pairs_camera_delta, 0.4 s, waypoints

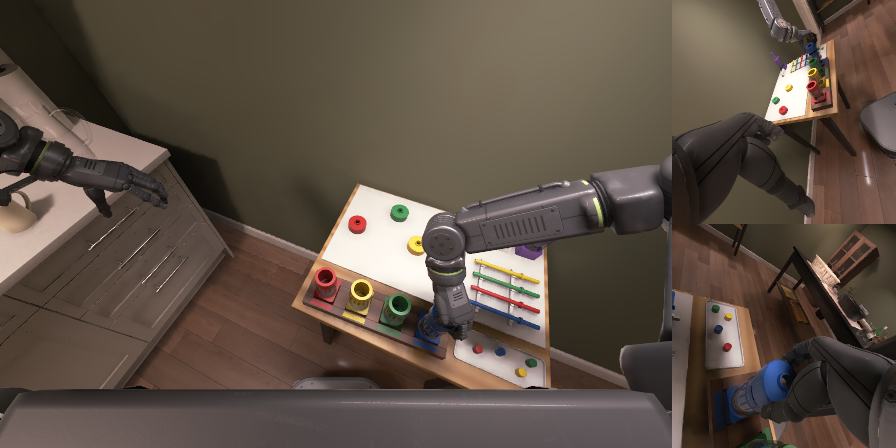R 232 192 544, 0 57 82, 34 77 -53, 52, tips 13 7 105, 21 71 105, 6 71 105, -9 36 47, -19 36 43. L -390 -31 501, -1 57 82, -97 21 -16, 81, tips 13 10 103, 18 -89 104, 3 -90 105, -11 -90 102, -24 -88 86. Base. Head 0 55. Camera 1561, 0 -57 -82

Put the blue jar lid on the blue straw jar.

R: position x=+0 y=+10 z=+15 rotation rx=+0.3 ry=-0.1 rz=+0.2 grip=-14 thumb thumb_x=+3 thumb_y=+38 thumb_z=-10 index index_x=-2 index_y=-21 index_z=-3 middle middle_x=+0 middle_y=-21 middle_z=-5 ring ring_x=+0 ring_y=+0 ring_z=+0 little little_x=+1 little_y=-1 little_z=+1 | L: position x=+0 y=+0 z=-1 rotation rx=-0.1 ry=+0.0 rz=-0.6 | base forward=+1 left=+0 turn_left=+0.0 | head pan=+0.3 tilt=-0.1
